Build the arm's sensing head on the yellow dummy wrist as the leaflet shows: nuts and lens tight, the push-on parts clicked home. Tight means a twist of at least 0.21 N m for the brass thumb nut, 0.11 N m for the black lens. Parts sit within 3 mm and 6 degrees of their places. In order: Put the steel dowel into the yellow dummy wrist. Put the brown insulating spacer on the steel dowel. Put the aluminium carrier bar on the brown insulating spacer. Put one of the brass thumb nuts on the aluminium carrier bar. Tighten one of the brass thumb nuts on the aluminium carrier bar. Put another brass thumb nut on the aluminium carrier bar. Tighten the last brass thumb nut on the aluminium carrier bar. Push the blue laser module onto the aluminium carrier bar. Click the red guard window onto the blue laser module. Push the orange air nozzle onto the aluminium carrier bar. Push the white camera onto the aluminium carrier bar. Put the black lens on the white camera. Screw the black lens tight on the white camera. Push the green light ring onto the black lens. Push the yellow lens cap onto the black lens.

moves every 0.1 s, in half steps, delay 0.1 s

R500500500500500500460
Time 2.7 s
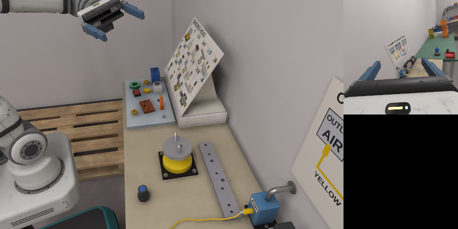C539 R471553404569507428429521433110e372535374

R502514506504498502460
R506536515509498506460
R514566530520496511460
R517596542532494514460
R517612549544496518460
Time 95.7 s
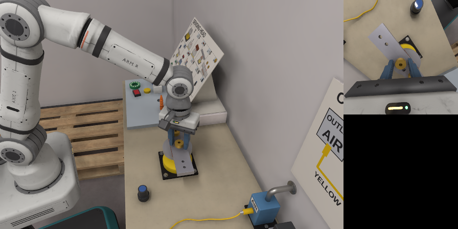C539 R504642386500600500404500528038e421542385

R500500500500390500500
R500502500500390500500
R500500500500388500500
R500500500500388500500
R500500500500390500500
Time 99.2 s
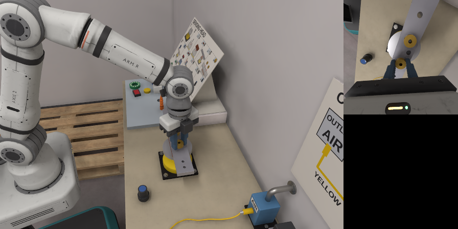C539 R504642386500600500588500548027e421542385

R500500500500612500500
R500500500500612500500
R500500500500612500500
R500500500500610500500
R500500500500610500500
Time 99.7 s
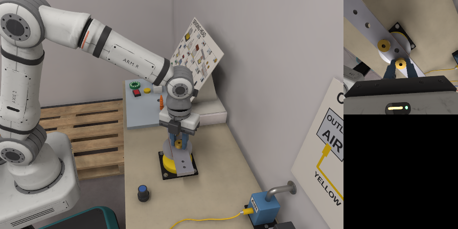C539 R504642386500600500580500439027e421542385

R500500500500612500500
R500500500500604500511
R500500500500564500500
R500498500500522500500
R500498500500504500500
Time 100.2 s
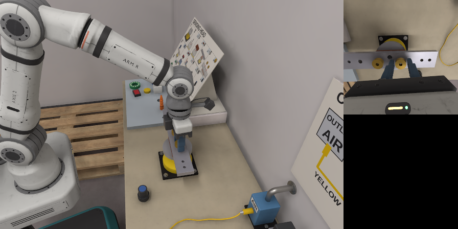C539 R504642386500600500521500402038e421542385

hold
hold
R500500500500452500500
R500500500500406500500
R500500500500390500500
R499500498500390500500
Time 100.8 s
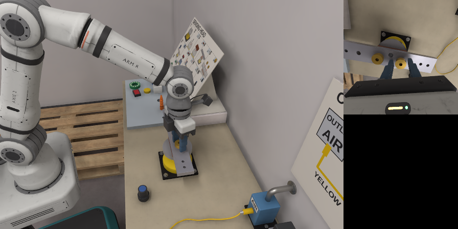C539 R504642386500600500553500415038e421542385

R499500498500390500500
R500500500500388500500
R500500500500388500500
R500500500500390500500
R500498500500390500500
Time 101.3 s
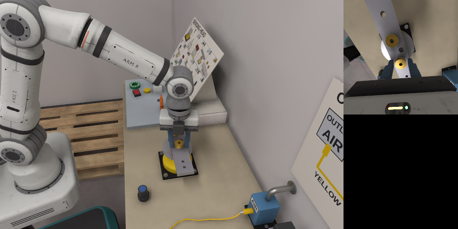C539 R504642386500600500600500503038e421542385

R498498501500388500500
R498500501500388500500
R500500500500390500500
R500500500500390500500
R500500500500388500500
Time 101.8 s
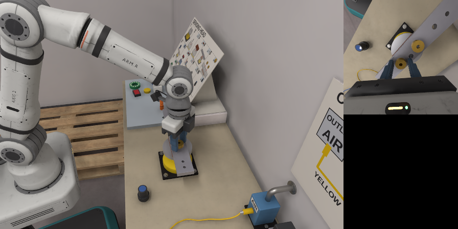C539 R504642386500600500548500588038e421542385

R500500500500388500500
R500500500500390500500
R499500498500390500500
R499500498498388501500
R500500500498388501500
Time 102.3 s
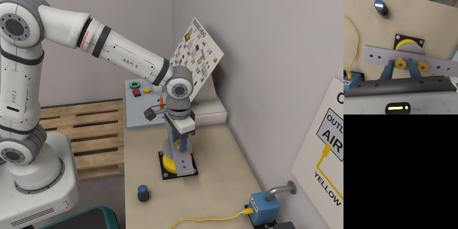C539 R504642386500600500448500585038e421542385

R501500502500390500500
R500498500502390499500
R499498498500390500500
R500500500500388500500
R501500502500388500500
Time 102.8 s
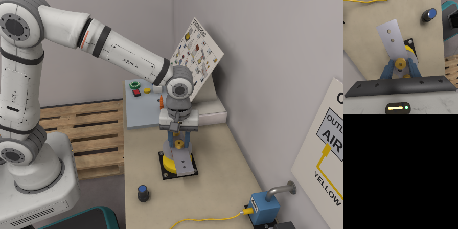C539 R504642386500600500401500487038e421542385

R500500500500390500500
R499500498500390500500
R500500500502388499500
R500500500502396499500
R500498500500436500500
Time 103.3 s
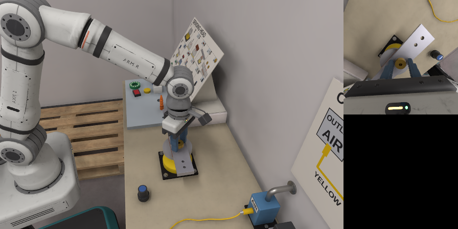C539 R504642386500600500452500412038e421542385

R500500500500478500500
R500500500
R499500498500500500463
hold
R500500500
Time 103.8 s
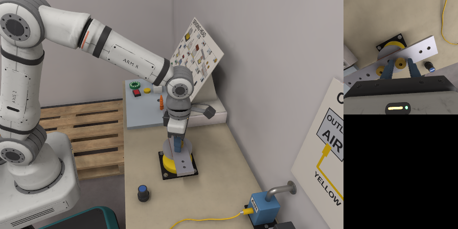C539 R504642386500600500480500402032e421542385

hold
R500500500500508500500
R500500500500546500500
R500500500500588500500
R500502500500608500500
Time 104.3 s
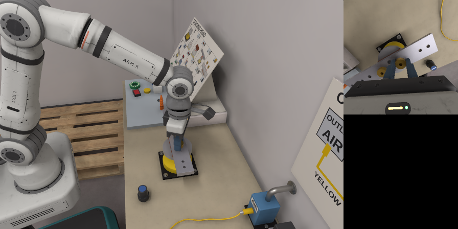C539 R504642386500600500466500406027e421542385

R500502500500612500500
R500500500500612500500
R499500498500610500500
R499500498500610500500
R499500498500612500500
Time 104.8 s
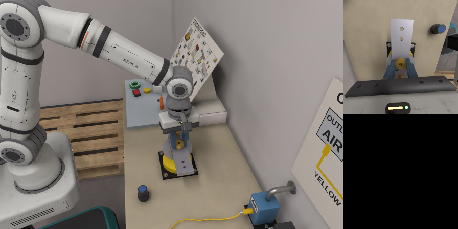C539 R504642386500600500402500481027e421542385

R499500498500612500500
R499500498500610500500
R499500498500610500500
R499500498500612500500
R499500498500612500500
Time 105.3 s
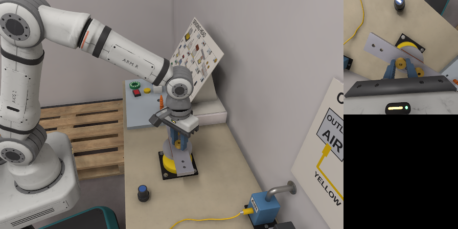C539 R504642386500600500443500582027e421542385

R499502498500612500500
R499502498501610502500
R499502498501610502500
R499500498500612500500
R498500501500612500500
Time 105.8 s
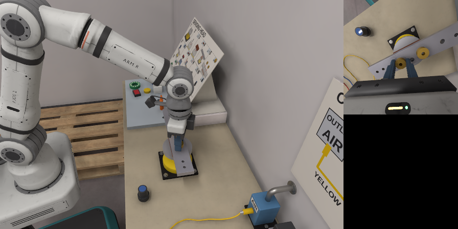C539 R504643386500600500543500590027e421542385

R498500501500610500500
R498500501500610500500
R500500500500612500500
R500500500500612500500
R500500500500612500500
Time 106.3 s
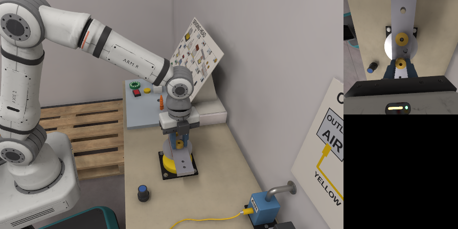C539 R504643386500600500598500518027e421542385

R500500500500612500500
R500500500500610500500
R500500500500610500500
R500500500500612500500
R500500500500604500510
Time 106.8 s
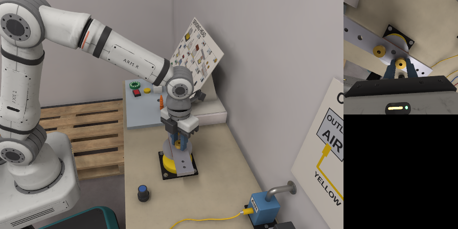C539 R504643386500600500565500424027e421542385

R500500500500564500500
R500498500500522500500
R500498500500504500500
hold
hold
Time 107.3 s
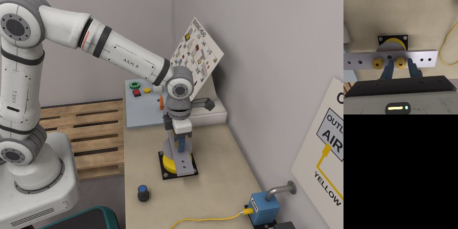C539 R504642386500600500521500402037e421542385

R500500500500452500500
R500500500500406500500
R500500500500390500500
R500500500500390500500
R500500500500390500500
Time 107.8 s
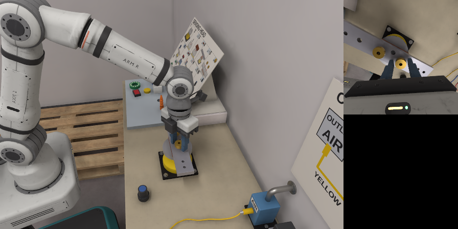C539 R504643386500600500582500443037e421542386

R500500500500388500500
R500500500500388500500
R500500500500390500500
R499500498500390500500
R499500498501388502500
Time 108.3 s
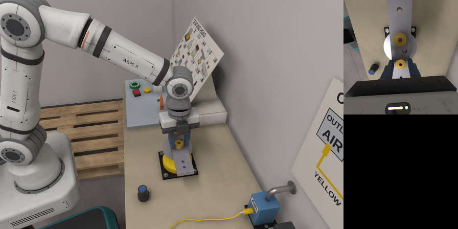C539 R504643386500600500594500533037e421542386

R500498500501388502500
R500500500500390500500
R500500500500390500500
R500500500500388500500
R500500500500388500500
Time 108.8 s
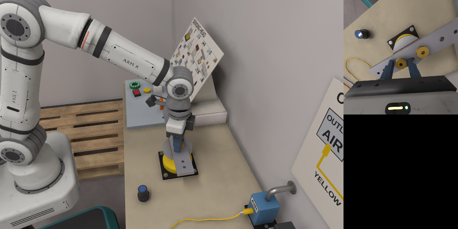C539 R504643386500600500518500598037e421542385

R498498501500390500500
R498498501500390500500
R500500500500388500500
R502500499500388500500
R500500500500390500500
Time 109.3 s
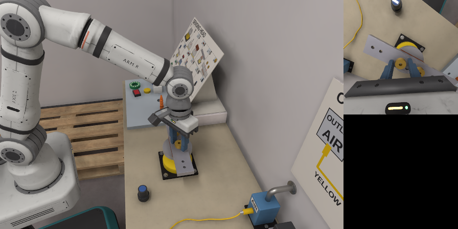C539 R504643386500600500417500556037e421542385

R500500500500390500500
R500500500500388500500
R500500500500388500500
R500500500502390499500
R500500500502390499500
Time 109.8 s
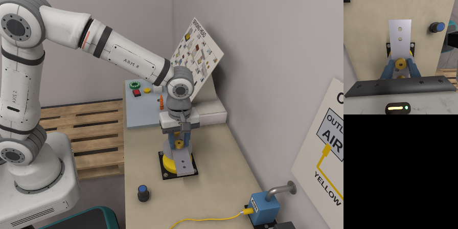C539 R504643386500600500406500466037e421542385

R499498498500390500500
R499498498499388498500
R500500500499396498500
R500500500500436500500
R500500500501478502500
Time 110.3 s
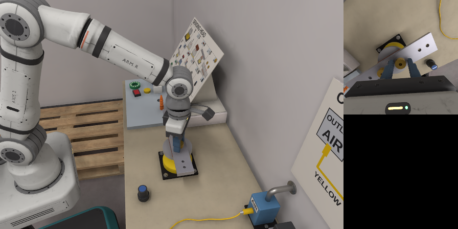C539 R504643386500600500475500403037e421542385

hold
R500500500500500500463
hold
hold
hold
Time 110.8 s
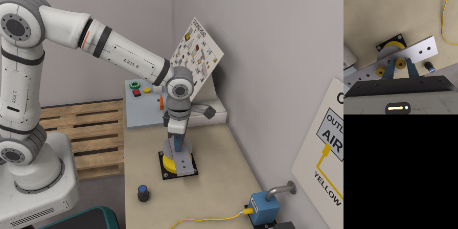C539 R504643386500600500480500402028e421542385

hold
hold
R500500500500508500500
R500500500500546500500
R500500500500588500500
R500502500500608500500
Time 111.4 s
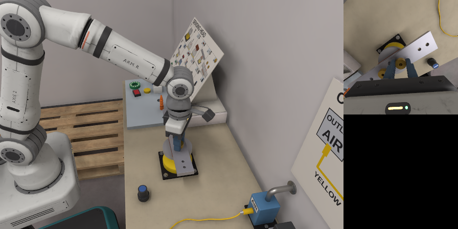C539 R504643386500600500457500410027e421542385

R500502500500610500500
R500502500500610500500
R500500500500612500500
R500500500500612500500
R500500500500612500500
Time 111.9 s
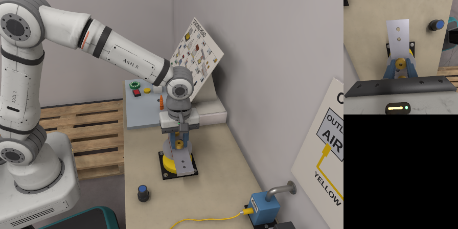C539 R504643386500600500400500492027e421542385

R500500500500612500500
R500502500500610500500
R500502500500610500500
R500502500500612500500
R500502500500612500500
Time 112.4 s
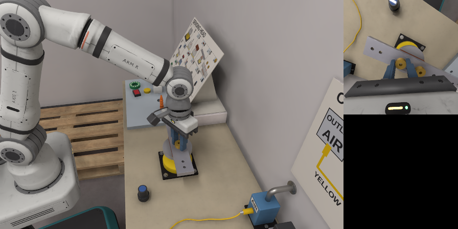C539 R504643386500600500443500582027e421542385

R500502500500610500500
R500502500500610500500
R500502500500612500500
R500502500500612500500
R500500500500612500500
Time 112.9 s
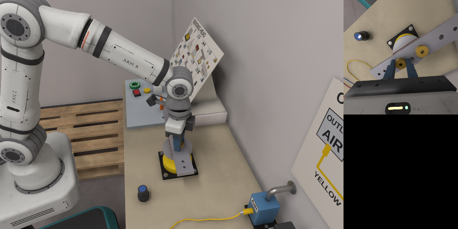C539 R504643386500600500543500590027e421542386

R500500500500610500500
R500500500500610500500
R500500500500612500500
R500502500500612500500
R500502500500612500500
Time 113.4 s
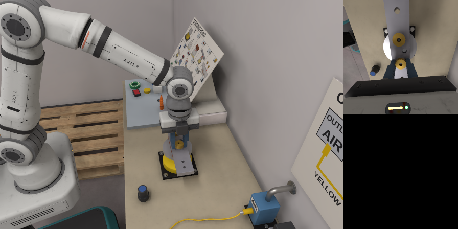C539 R504643386500600500600500508027e421542386

R499502498500610500500
R499502498500610500500
R499500498500612500500
R499500498500612500500
R499500498500604500510
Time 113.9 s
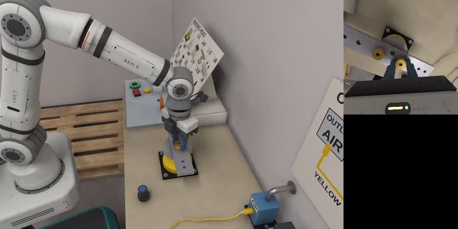C539 R504643386500600500557500418027e421542385

R499500498500564500500
R500498500500522500500
R500498500500504500500
hold
hold
R500500500500452500500
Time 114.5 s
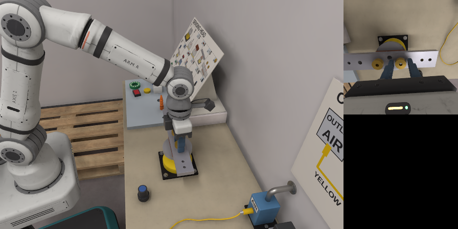C539 R504643386500600500521500402037e421542385

R500500500500406500500
R500500500500390500500
R500500500502390499500
R500500500502390499500
R499500498500388500500
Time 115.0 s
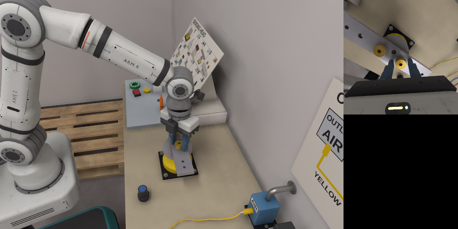C539 R504643386500600500582500443037e421542385

R499500498500388500500
R500500500500390500500
R500498500500390500500
R498498501500388500500
R500500500500388500500
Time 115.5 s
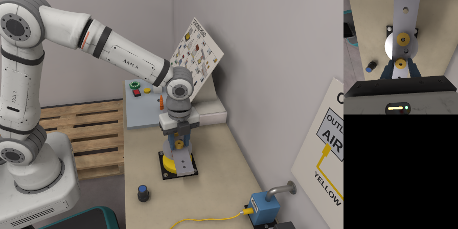C539 R504643386500600500590500543037e421542385

R500500500500390500500
R500500500500390500500
R500500500500388500500
R500500500500388500500
R500500500500390500500
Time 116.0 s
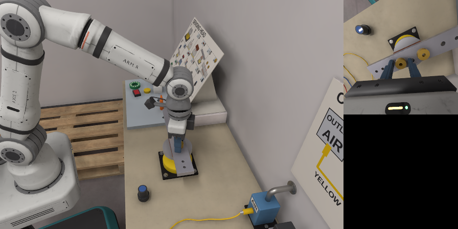C539 R504643386500600500508500600037e421542385

R500500500500390500500
R500500500499388498500
R500500500499388498500
R498498501500390500500
R500498500500390500500
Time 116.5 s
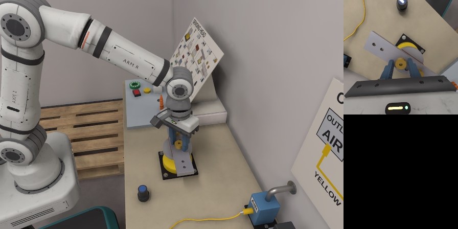C539 R504643386500600500417500556037e421542385

R500500500500388500500
R499500498500388500500
R499500498500390500500
R500500500500390500500
R500500500500390500500
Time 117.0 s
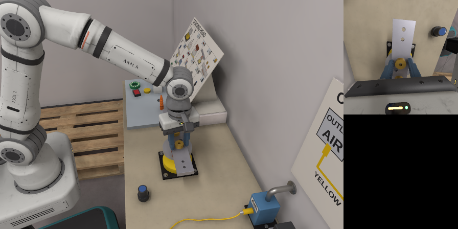C539 R504643386500600500410500457037e421542385

R500500500500388500500
R500500500500396500500
R500500500500436500500
R500500500500478500500
hold
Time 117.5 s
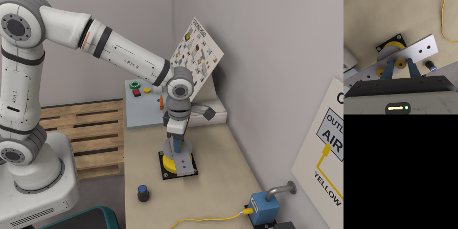C539 R504643386499600500478500402037e421542385

R500498500500500500463
hold
hold
R500500500
hold
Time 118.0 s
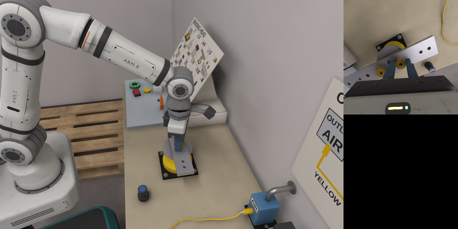C539 R504643386499600500479500402028e421542386

hold
R500500500502508499500
R500502500500544500500
R500502500500582500500
R500502500500600500500
R500502500500604500500
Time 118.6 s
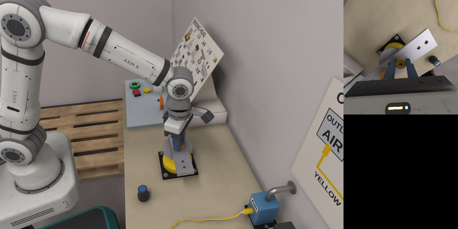C539 R504643386500600500450500414027e421542385

R500502500500606500500
R500502500500606500500
R500502500500604500500
R500502500500604500500
R499502498500606500500
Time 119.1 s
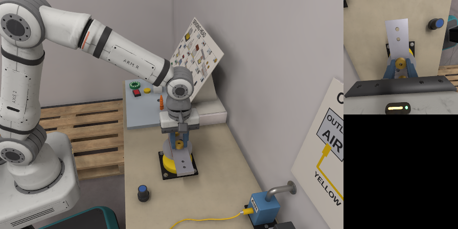C539 R504643386500600500400500503027e421542385

R499502498500606500500
R499502498500604500500
R499502498500604500500
R499502498500604500500
R499502498500604500500
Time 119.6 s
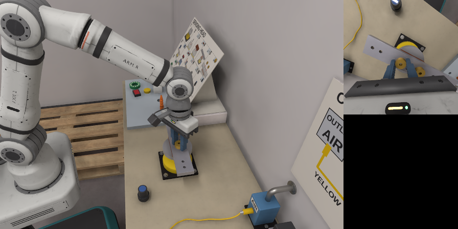C539 R504643386500600500439500580027e421542385

R499502498500606500500
R499502498500606500500
R500502500500604500500
R500502500500604500500
R500502500500604500500
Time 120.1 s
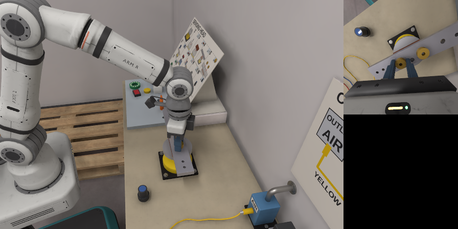C539 R504643386500600500533500594027e421542385

R500502500501606502500
R500502500501606502500
R500502500500604500500
R500500500499590498500
R500500500500568500500
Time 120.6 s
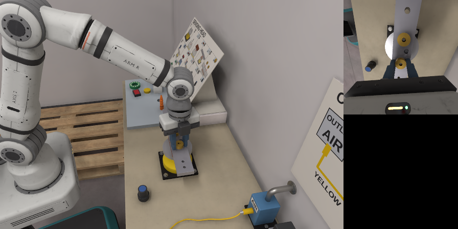C539 R504643386500600500596500527028e421542385

R500500500500546500500
R500500500500532500500
R500498500500518500500
hold
hold
